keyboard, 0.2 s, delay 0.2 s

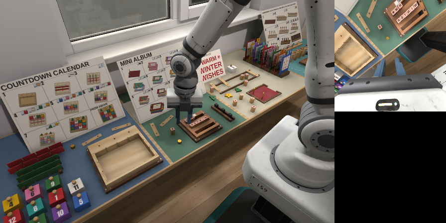R 43 494 529, -1 100 1, 100 1 -1, 27. Base. Camera 1416, -2 65 76, 100 3 0

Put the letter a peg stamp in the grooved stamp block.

B -51 0 0.3
